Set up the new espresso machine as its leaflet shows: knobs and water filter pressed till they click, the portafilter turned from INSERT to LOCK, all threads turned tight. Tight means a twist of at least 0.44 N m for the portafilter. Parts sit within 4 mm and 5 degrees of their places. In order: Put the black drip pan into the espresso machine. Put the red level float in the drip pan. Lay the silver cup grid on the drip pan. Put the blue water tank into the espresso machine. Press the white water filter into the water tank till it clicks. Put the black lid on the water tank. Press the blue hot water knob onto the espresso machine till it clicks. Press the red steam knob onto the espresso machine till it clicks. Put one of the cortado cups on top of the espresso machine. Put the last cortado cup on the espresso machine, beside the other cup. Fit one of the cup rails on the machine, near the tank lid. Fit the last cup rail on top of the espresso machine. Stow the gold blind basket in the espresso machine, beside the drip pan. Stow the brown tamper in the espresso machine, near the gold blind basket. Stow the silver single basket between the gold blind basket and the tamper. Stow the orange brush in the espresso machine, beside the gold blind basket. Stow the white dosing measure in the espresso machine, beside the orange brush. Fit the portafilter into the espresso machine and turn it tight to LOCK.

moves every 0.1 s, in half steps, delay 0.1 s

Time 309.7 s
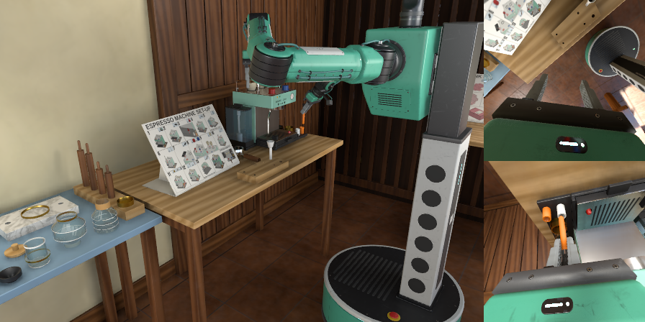C520 R577617757455582535438499422012e681528760 L512556601500600500600500502064e519525511

R501524542
R502516518
R501504504
hold
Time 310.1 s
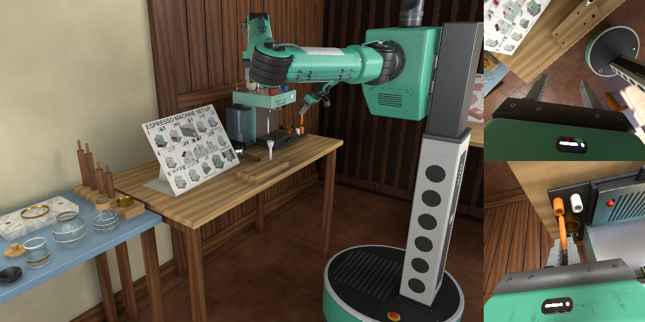C520 R576621767455582535438499422012e682530760 L512556601500600500600500502064e519525511

hold
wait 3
R500498498
hold
hold
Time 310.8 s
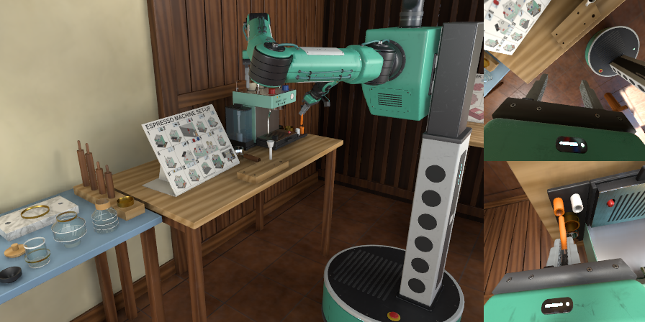C520 R576621767455582535438499422012e681530760 L512556601500600500600500502064e519525511

hold
R504502499
R506506501
R506508501
R504508501
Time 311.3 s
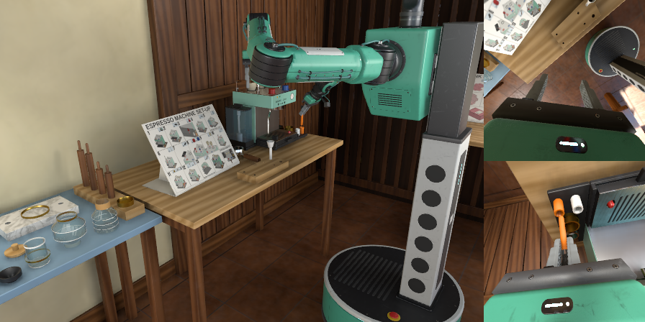C520 R577622767455582535438499422012e682530760 L512556601500600500600500502064e519525511

R502508500500500498500
R502510500
R502510498
R502510498
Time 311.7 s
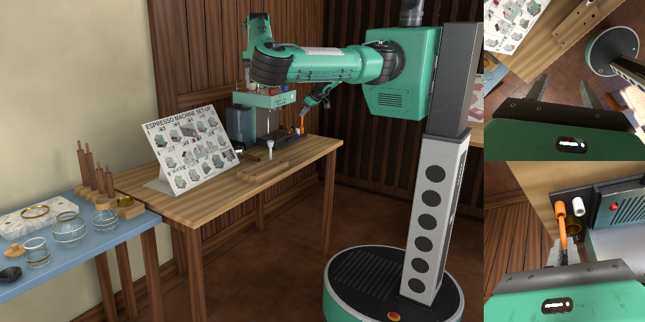C520 R577624768456583535438500422012e681531760 L512556601500600500600500502064e519525511

R502510498
R502510498
R502510498
R502508500
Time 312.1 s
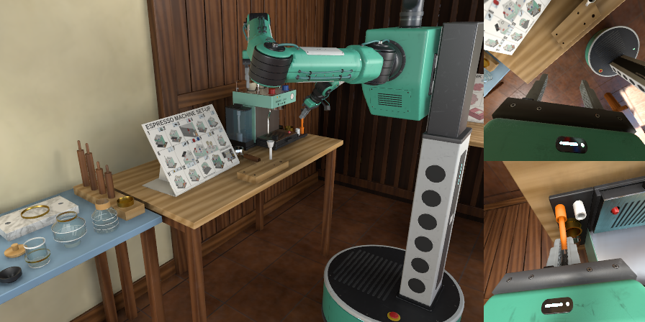C520 R577627767456582535438500422012e681533760 L512556601500600500600500502064e519525511

R502510500
R502510498
R502510498
R502508498
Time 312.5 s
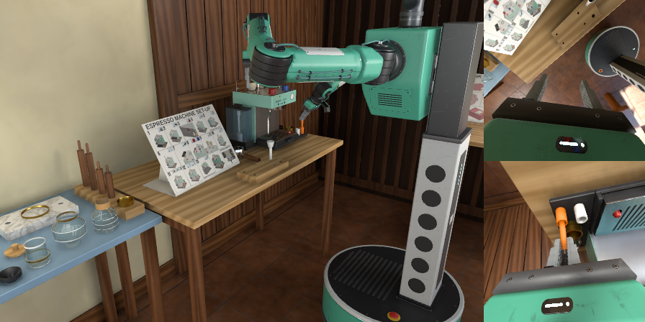C520 R577629767456582535438500422012e680534760 L512556601500600500600500502064e519525511

R502510498
R502510498
R502508500e492502499
R502506500e492498499 Le499500504
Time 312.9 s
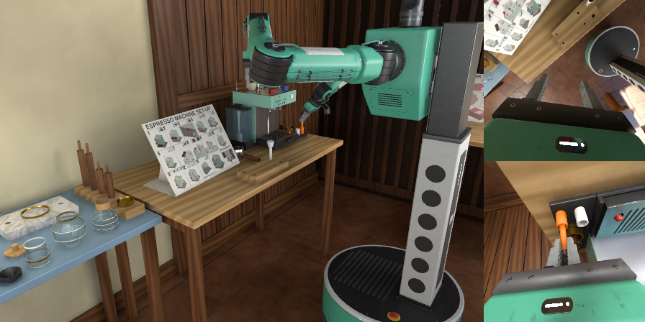C520 R577632767456582535438500422012e679536760 L512556601500600500600500502064e519525511

R502504500
R502504498
R502500500
hold
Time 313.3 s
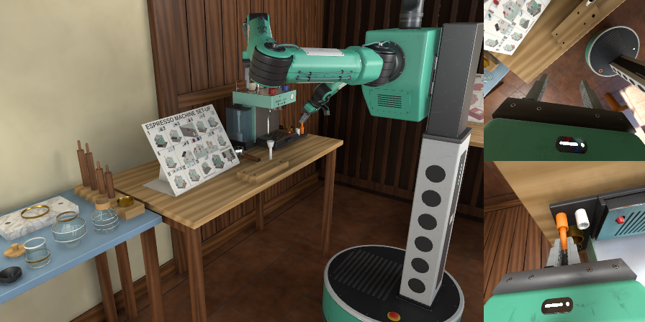C520 R577633767456583535438500422012e679536760 L512556601500600500600500502064e519525511

R502504498
R502504498
hold
hold
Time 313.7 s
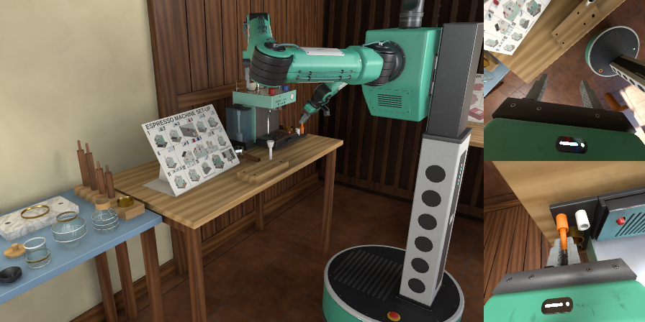C520 R577634767456582535438500422012e678537760 L512556601500600500600500502064e519525511

R502502500498500500511
hold
hold
hold
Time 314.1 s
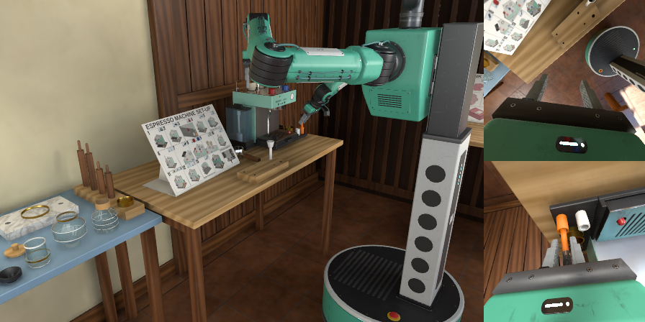C520 R577634768456583535438500422023e678537760 L512556601500600500600500502064e519525511

hold
R502498498
R504492497
R511480491
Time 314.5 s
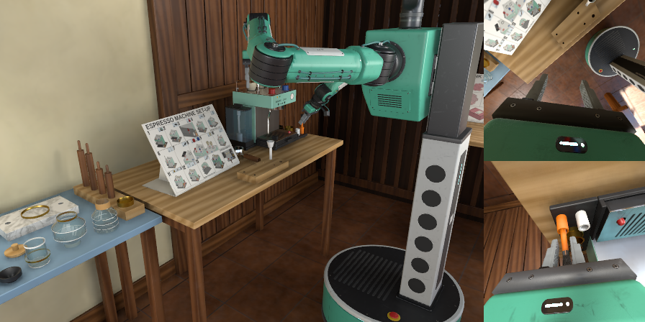C520 R577634767456583535438500422023e678537760 L512556601500600500600500502064e519525511

R518466486
R525454479e530474502
R523458481
R513478490
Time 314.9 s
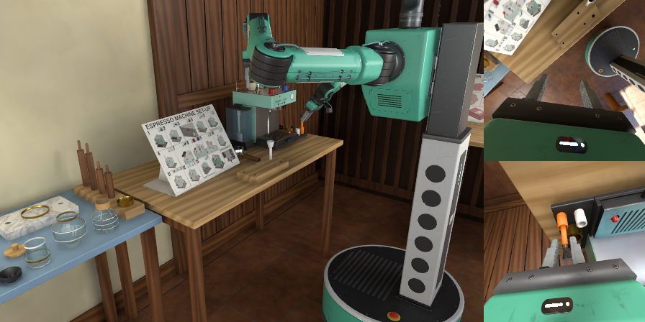C520 R580628765456583535438500422023e683534760 L512556601500600500600500502064e519525511

hold
hold
hold
R497490457493512493527
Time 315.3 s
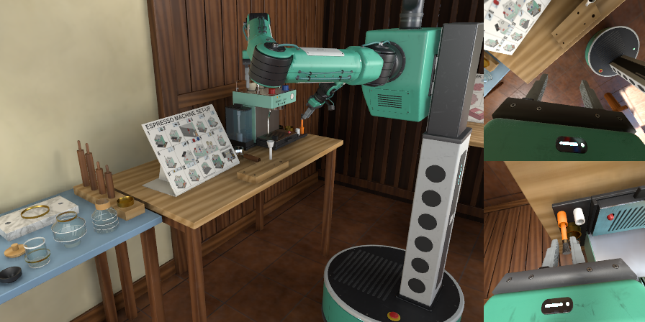C520 R582626764456583535438500422023e685532760 L512556601500600500600500502064e519525511

R493484414486524486500
R486480391482532482500e420490498
R484482391480532481500e410486492 Le500490502
R482482391478532481500e407490488 Le498502504
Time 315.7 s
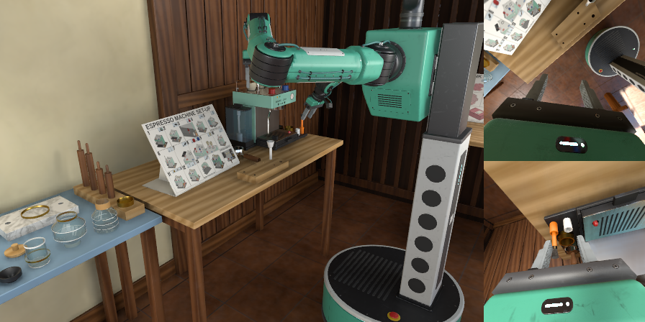C520 R580623750468589533427499432050e676531760 L512556601500600500600500502064e519524511

R480486393478534483500e407498484
R473484394476534485500e412504481
R467488395474534487500e414506477
R458490400474534487500
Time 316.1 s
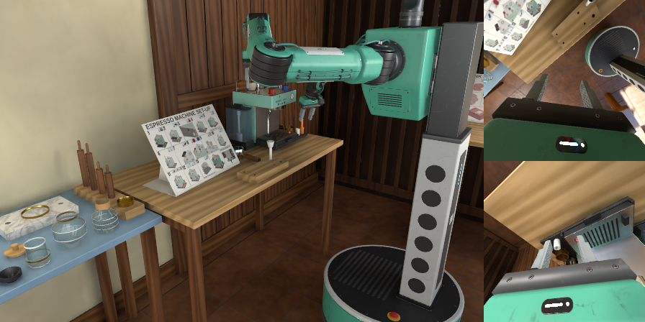C520 R575620725488597522411499454050e653530756 L512556601500600500600500502064e519524511

R450492403473536488500
R441496408471536492500
R435494411470536494500
R432490415468536496500
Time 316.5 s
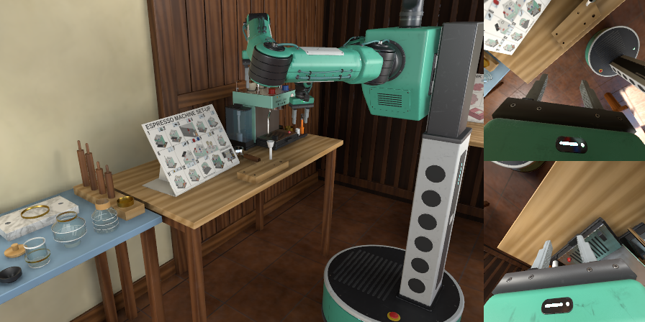C520 R563619705499600504402500479050e637536749 L512556601500600500600500502064e519524511

R432486415470534498500e444526467
R432482415470536500500e446526465
R431478412469536502500e452528466
R430474414469536504500e456526466
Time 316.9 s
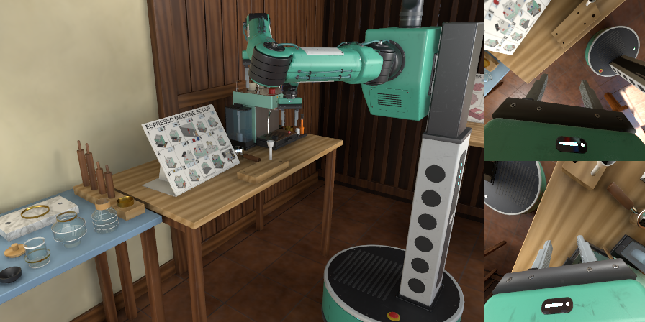C520 R550617689500599486400500502050e628540743 L512556601500600500600500502064e519524511

R432472417471534506500
R438478421473532507500
R445488428477528507500
R462506449485518506500
